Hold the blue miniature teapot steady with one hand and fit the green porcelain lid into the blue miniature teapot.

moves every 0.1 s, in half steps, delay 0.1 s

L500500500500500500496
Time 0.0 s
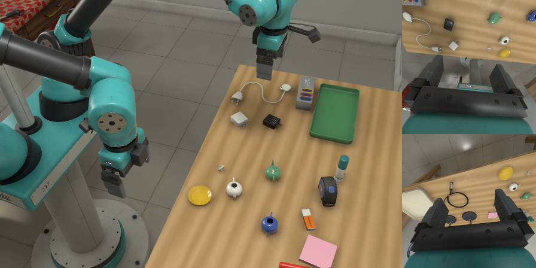C546 R454681390499600501540500592094 L539671471500600500459500409094

R504502499500502502500 L500502498500502500500
R510508501503508504497 L501506496500504500497
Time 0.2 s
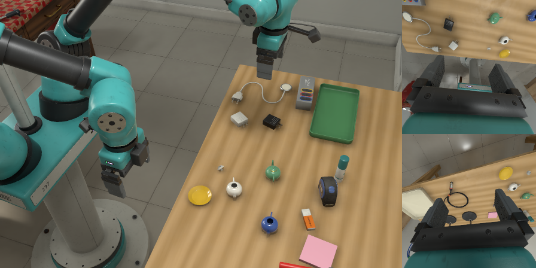C546 R454681390499600501540500591094 L539671470500600500459500409090

R522516499505516507500 L503514493500508498500
R534522499508524513500 L504522489500514498496
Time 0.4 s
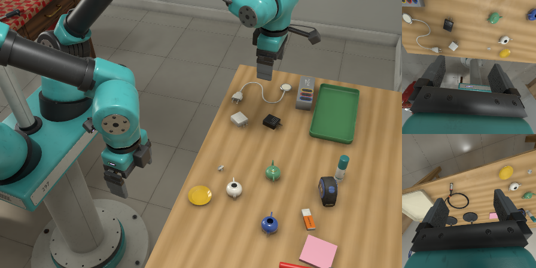C546 R455682390497600502544500590091 L539672470500600500457500410087

R549532501511534519500 L504530483498522498500
R559540502513542520497 L507540477497526496496
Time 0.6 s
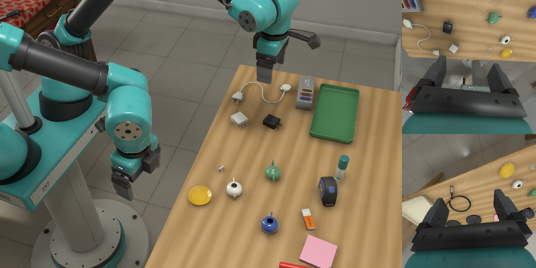C546 R460684390492599506553499585091 L539675468501600500451500413083

R563542501517544520500 L506546475497532494500
R565542501521546519500 L508552471495536495496
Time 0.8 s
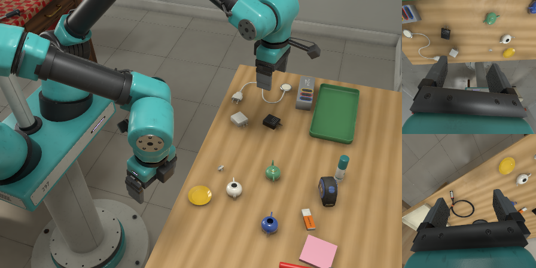C546 R466689390485598513567500575088 L540679466502600499442500418079

R569544502523546517500 L508556469495538495500
R569544504522546515497 L508560469495540497496
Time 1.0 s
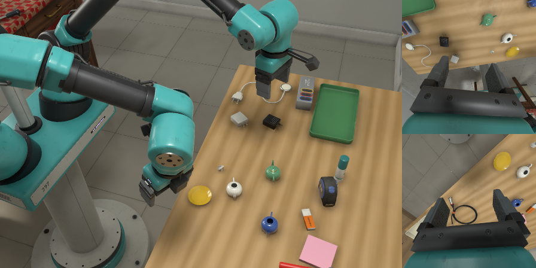C546 R474693390482595524579500562088 L541685463504600496431500427075

R567542504524546513500 L506558471495540497500
R571544504526548510500 L506562471495540495497
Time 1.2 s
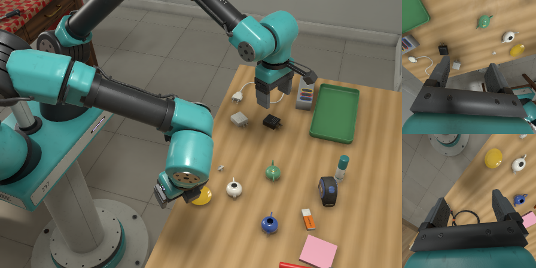C546 R481698391481592535588500547085 L541692459504600494421500439071

R569544504527546508500 L506558469493538495500
R571544504527546506497 L506560471493540497496
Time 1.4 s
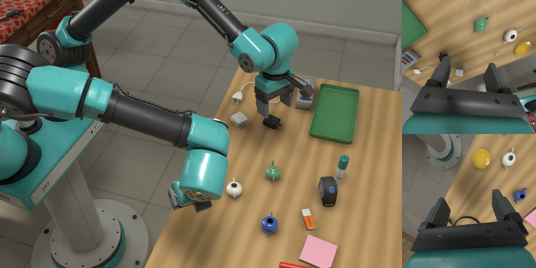C546 R489703392485587547595500531085 L542698456505599491413500451068

R569542504527546504500 L504558473494538499500
R571544504529548502500 L504560473494538499496
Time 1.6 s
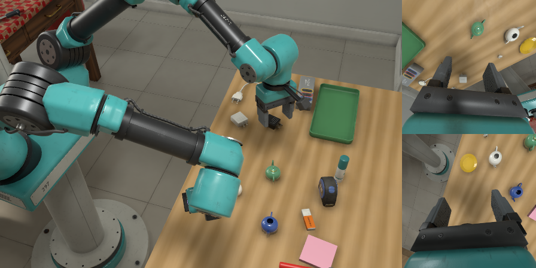C546 R496707392492582557599500514082 L543705453504599488406500465064

R573544504528546498500 L502560473493540497500
R573544503527546494500 L502560475494540499496
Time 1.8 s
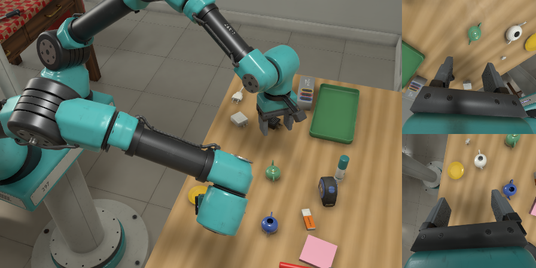C546 R504712392502575566600501496082 L543711450503599486402500479060

R572546506527548492500 L501560478494536499500
R571546504527548492496 L501556480494534499497
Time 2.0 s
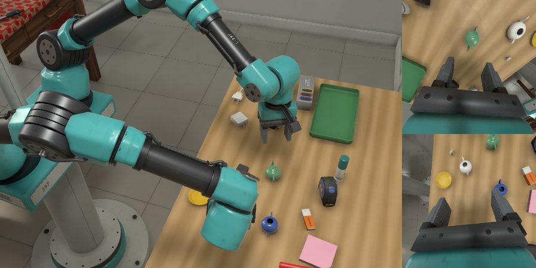C546 R512717393515568572598500479082 L543718447501599483400500494056

R567544504525544490500 L500546484494530501500
R563546503524544486500 L498542486494526501496
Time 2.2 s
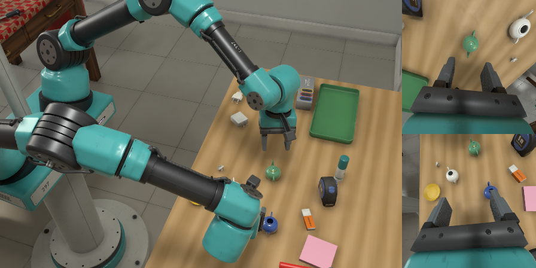C546 R520722394529560574593501463078 L543724445499598481400500506053

R553538502520538487500 L499534490496522501500
R543532502515530490497 L499528492498518500496
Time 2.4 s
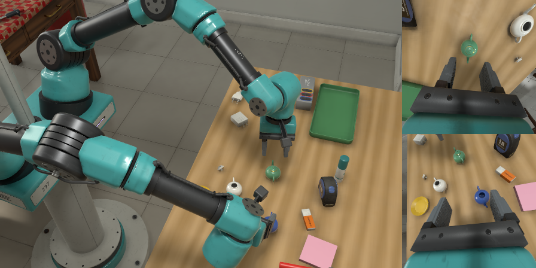C546 R527727394544552574586501449078 L543728444497598479401500516049

R531526504509524491500 L499520494498512500500
R518516501505516493500 L499512496498506500500
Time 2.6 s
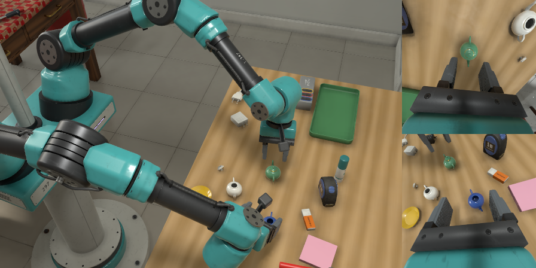C546 R531730394553547571580501440075 L543731443495598479402500522045

R508508501503508495500 L500506500500504500500
L500502500500502500500
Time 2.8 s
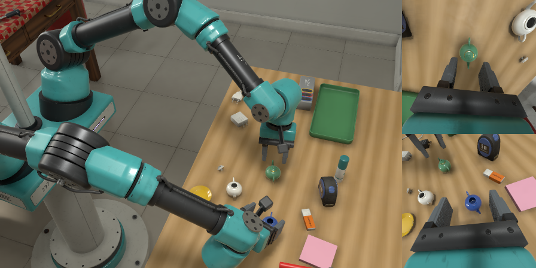C546 R533732395557544569577500436075 L543732443495597478403500524045

hold
L500500500
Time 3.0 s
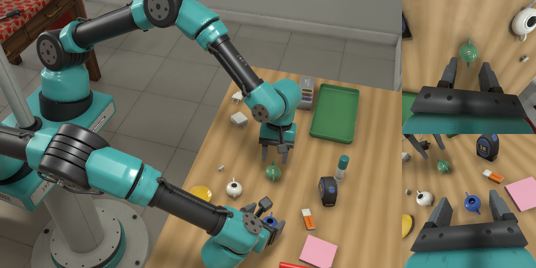C546 R533732395558543569577500436075 L543732443495597478403500524045

hold
R502504502 L500504500
R507510505 L500510500500500500493
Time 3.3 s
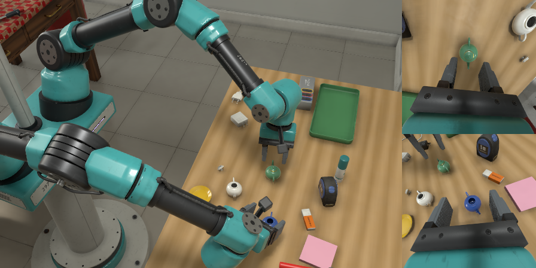C546 R533732395558543569577500436075 L543732443495597478403500524045

R509520509 L502516500
R514530512500500500494 L502520500500500500488
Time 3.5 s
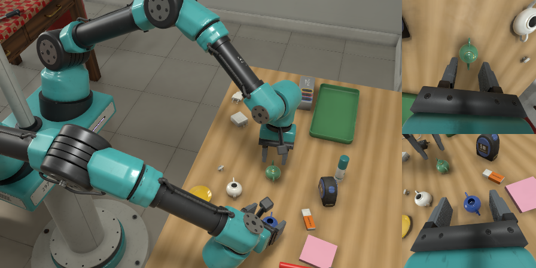C546 R534733395558544569577500436075 L543734443495597478403500524039

R514534514 L500520498
R512530512500500500491 L500516498500500500494
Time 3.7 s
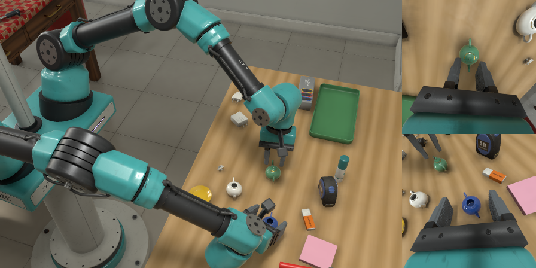C546 R535737397558544569577500436069 L543736443495597478403500524031

R507520507 L500512500
R505516505 L500508500
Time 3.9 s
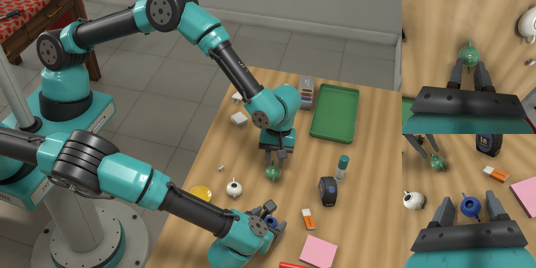C546 R536740398558544569577500436064 L543737442494597478403500524025

L500504500
hold
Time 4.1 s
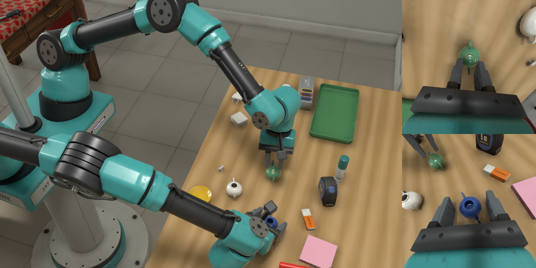C546 R537741398558544569577500436064 L543738442494597478403500524025

R500500500500500500477 L500500500500500500480
hold
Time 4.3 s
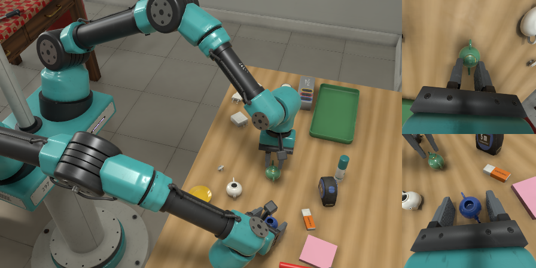C546 R537741398558544569577500436059 L543738442494597478403500524021

hold
hold
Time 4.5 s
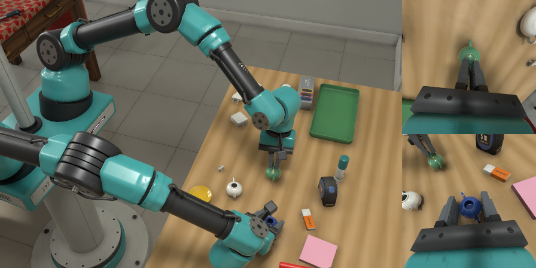C546 R537742398558544569577500436044 L543738442494597478403500524005

hold
L500496500
L500490500
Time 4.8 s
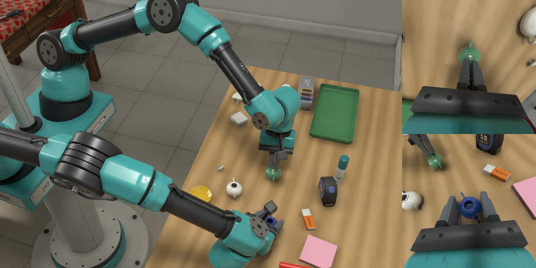C546 R537742398558544569577500436044 L543738442494597478403500524004

L500482500
L500476500
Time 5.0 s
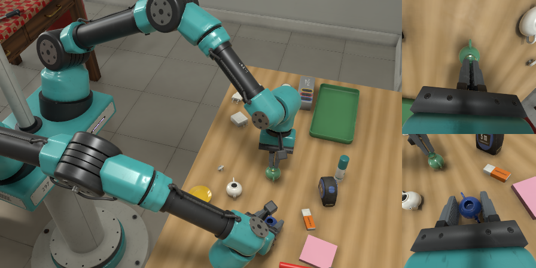C546 R537742398558544569577500436044 L543737442495597478403500524004

L500480500
hold
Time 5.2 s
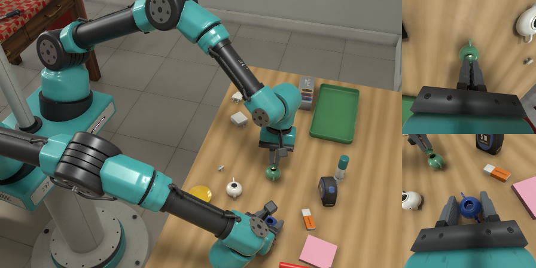C546 R537742398558544569577500436044 L543735442495597478403500524004

hold
hold
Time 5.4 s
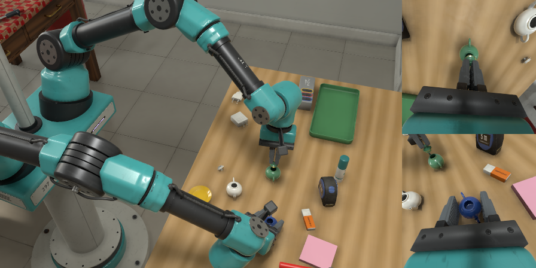C546 R537742398558544569577500436044 L543734442494597478403500524004

L499500492500502500500
L497500480500504500500
L494500458500510500500
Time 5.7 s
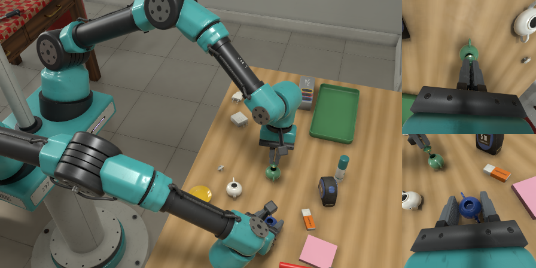C546 R537742398558544569577500436044 L543734442494597478403500525004

L492500443500514500500
L489500425500516500500
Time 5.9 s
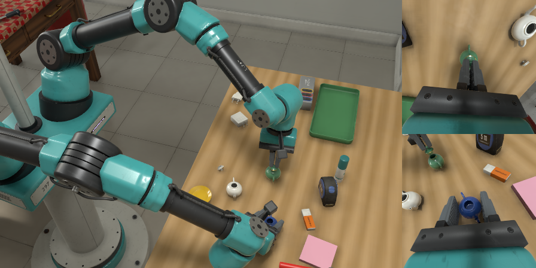C546 R537742399558544569577500436044 L542734438494597478404500528004

L487500413500520500500
L485502409500522500500
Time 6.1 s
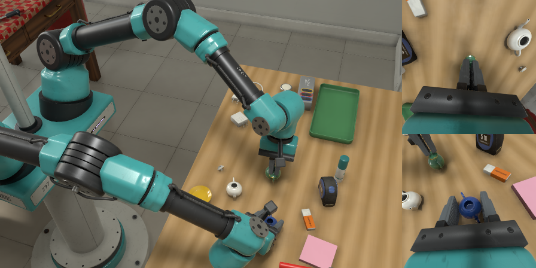C546 R537742399558544569577500436044 L541733430492597479406500533004

L487502413500520500500
L488504417500520500500
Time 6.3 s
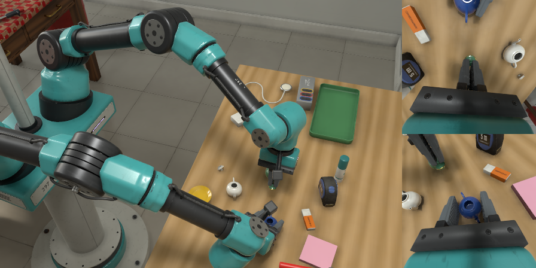C546 R537742398558544569577500436044 L540734420491597480409500541004

L489504427500518500500
L492502443500512500500
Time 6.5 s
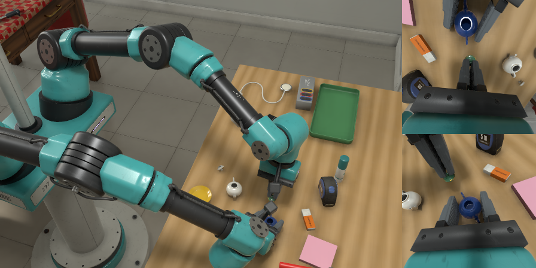C546 R537742398558544569577500436044 L539734411489598481412500548004

L493502452498510500500
L495502468498508498500
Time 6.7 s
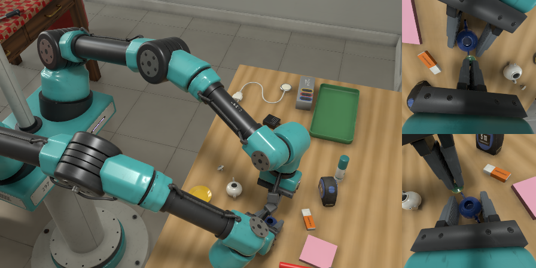C546 R537742398558544569577500436044 L538734404488598482415499552004

L497502482
L499500492
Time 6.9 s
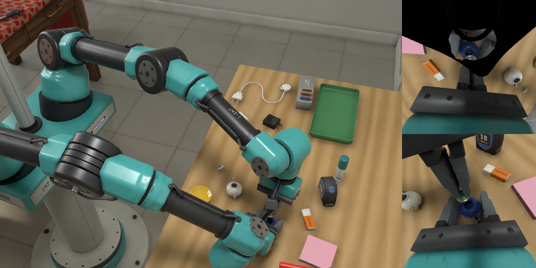C546 R537742398558544569577500436044 L537734401488597481417500555004

hold
hold
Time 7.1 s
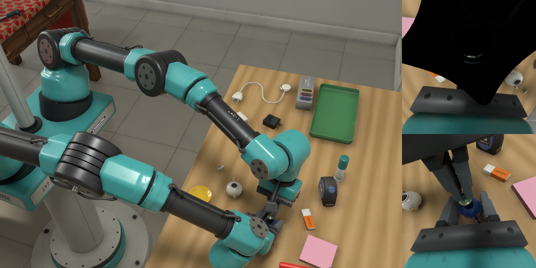C546 R537742398558544569577500436044 L537734400488597481417500555004

L499504496
L497508492
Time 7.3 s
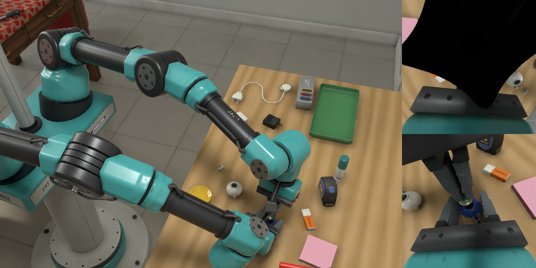C546 R537742398558544569577500436044 L537734400488597481417500555004

L497512492
L499512496
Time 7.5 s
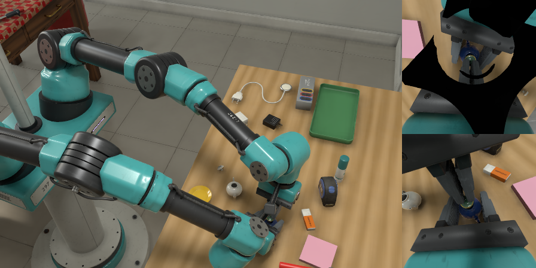C546 R537742398558544569577500436044 L536735399488597481417500555004

L500512500
L500510500
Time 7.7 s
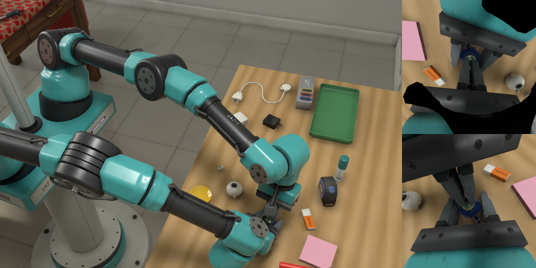C546 R537742398558544569577500436044 L536737398488597481417500555004

L500508500
L500506500
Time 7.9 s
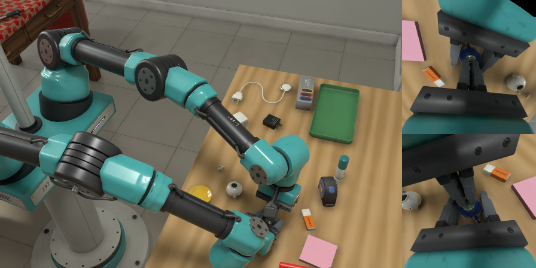C546 R537741398558544569577500436044 L536738398488597481417500555004

hold
hold
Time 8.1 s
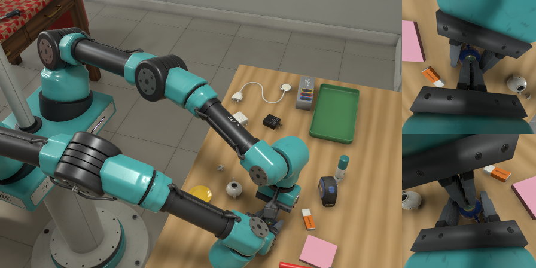C546 R537742398558544569577500436044 L536738398488597481417500555004

L500500500500500500508
hold
hold
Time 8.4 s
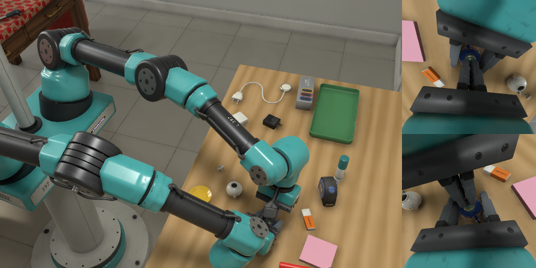C546 R537742398558544569577500436044 L536738398488597481417500555006

hold
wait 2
L500494502
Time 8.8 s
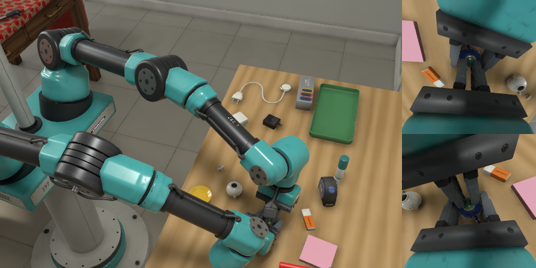C546 R537741398558544569577500436044 L536738398488597481417500555012

L502484502
R500500500500500500522 L507468507
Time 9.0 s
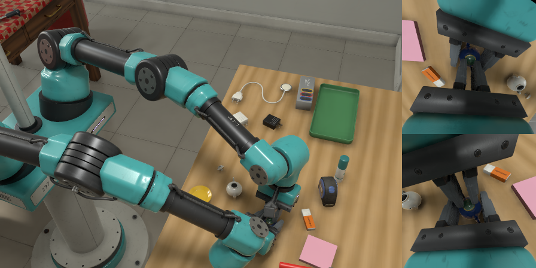C546 R537741398558544569577500436044 L536737399488597481417500555012

L515448518
L527434532500500500506
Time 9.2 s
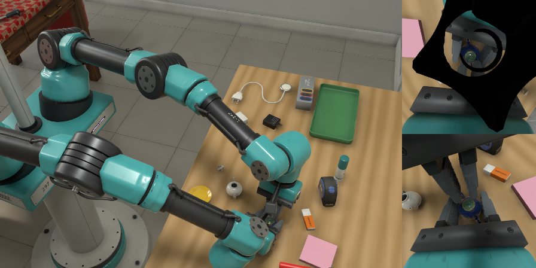C546 R537741398558544569577500436049 L537733400488597481417500555012

L539434547
L542442551500500502530
